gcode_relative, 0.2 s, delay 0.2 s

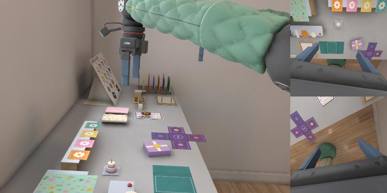R 665 -492 330, 0 0 -100, 0 -100 0, 110. L 864 135 323, 0 0 -100, 0 -100 0, 110. Base. Camera 660 925 490, 19 -95 -27, -98 -21 6

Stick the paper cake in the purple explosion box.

T1 G91 G1 X1.8 Y-0.5 Z1.9 A0.1 B-1.0 C1.0 S110.0
T2 G91 G1 X0.5 Y-0.3 Z-0.3
